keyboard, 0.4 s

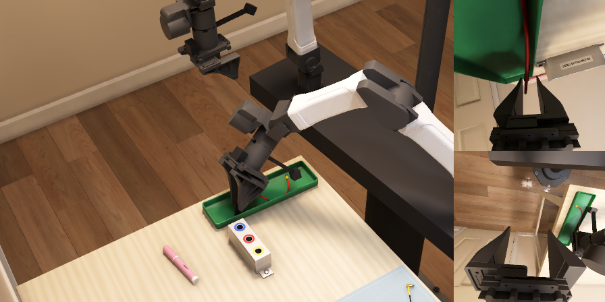R -78 1124 1464, 4 100 -3, 52 -5 -85, 75. L -62 1304 1181, -60 62 -50, 49 -20 -85, 27. Camera 1346, -5 69 72, 100 7 0

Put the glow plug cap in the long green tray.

L> r2
